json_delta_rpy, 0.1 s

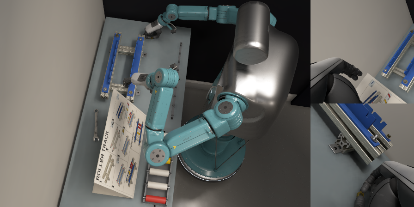R 570 -260 780, 0 0 -100, 87 50 0, 2, tips 18 34 106, 18 58 107, 6 43 68. L 419 236 1142, 0 0 -100, -100 0 0, 96, tips 15 12 123, 21 -106 124, 4 -106 125. Base. Camera 167 811 2365, 13 -40 -91, -92 -39 4

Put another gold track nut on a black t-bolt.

{"right": {"position": {"x": 0.8, "y": 1.6, "z": 13.9}, "rotation": {"roll": 0.0, "pitch": 0.0, "yaw": 0.3}, "grip": 0.00}}
